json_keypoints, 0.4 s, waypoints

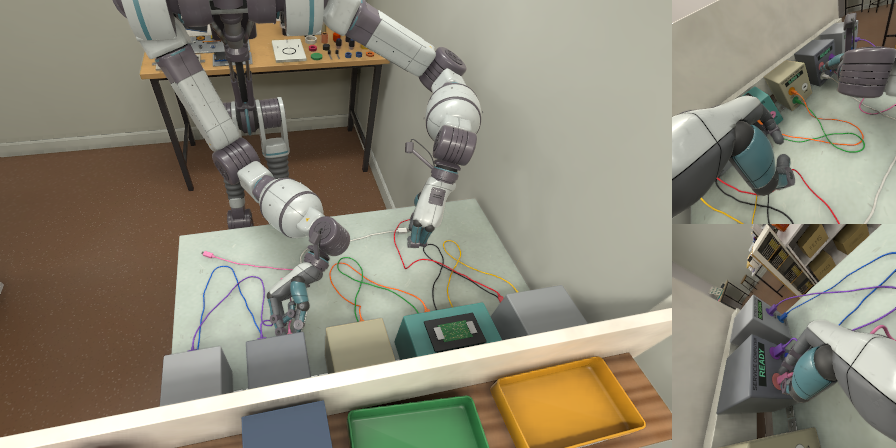R 786 40 94, 96 -8 -27, -19 -90 -40, 0, tips 12 48 151, 25 72 156, 9 56 78. L 608 386 158, -6 -13 -99, -92 38 1, 10, tips 24 -37 133, 26 -80 135, 9 -54 93. Base. Camera 1180 28 943, -63 17 -76, 21 98 4
{"right": {"points": [670.3, 49.0, 126.5, 787.4, 48.5, 98.2, 783.7, 30.6, 90.2], "thumb": [12.1, 47.5, 151.3], "index": [24.6, 71.5, 155.8], "middle": [8.9, 55.8, 78.2]}, "left": {"points": [615.3, 401.5, 276.8, 594.0, 391.4, 158.1, 621.9, 379.9, 157.9], "thumb": [23.9, -36.5, 133.3], "index": [26.0, -79.9, 135.1], "middle": [8.8, -54.2, 92.7]}, "base": [0.0, 0.0, 0.000]}

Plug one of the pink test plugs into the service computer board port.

{"right": {"points": [673.9, 47.9, 125.2, 791.3, 47.8, 98.3, 787.6, 29.6, 90.1], "thumb": [24.6, 76.4, 139.9], "index": [30.6, 37.1, 139.8]}, "left": {"points": [616.6, 401.7, 275.3, 595.2, 392.0, 156.6, 623.1, 380.1, 156.4], "thumb": [23.9, -36.0, 133.4], "index": [25.7, -79.8, 135.0], "middle": [8.8, -54.3, 92.1]}}
